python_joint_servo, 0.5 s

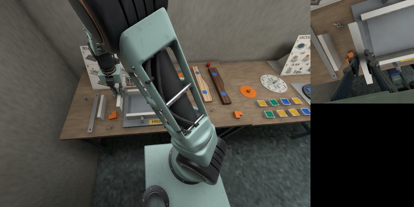R joints -52 30 -17 104 12 47 29, 411 301 1008, 0 1 -100, -1 -100 -1, 17. Torso joints 431. Base. Head -5 58. Camera -11 129 1553, 53 -4 -85, -9 -100 0
arm.servo_j([-0.906, 0.526, -0.304, 1.820, 0.214, 0.819, 0.503])
arm.gripper.move(0.017)
torso.move(0.431)
base.move(0.000, 0.000, 0.000)
head.move(-0.085, 1.011)

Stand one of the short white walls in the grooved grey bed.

arm.servo_j([-0.844, 0.555, -0.290, 1.884, 0.229, 0.731, 0.431])
arm.gripper.move(0.000)
